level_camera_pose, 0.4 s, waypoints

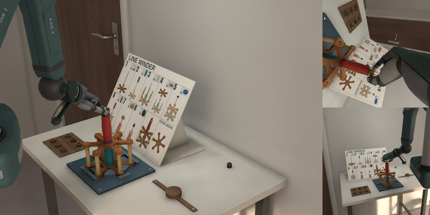R -196 564 1292, 74 62 27, -34 0 94, 15, tips 15 26 125, 15 68 125, 7 43 74. Camera 1538, -1 40 92, 100 3 0
R451641573574562527466500594015t500500500i500500500m500500500

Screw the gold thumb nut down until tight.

R452641574544590503497498600000t501510497i501493499m500500498
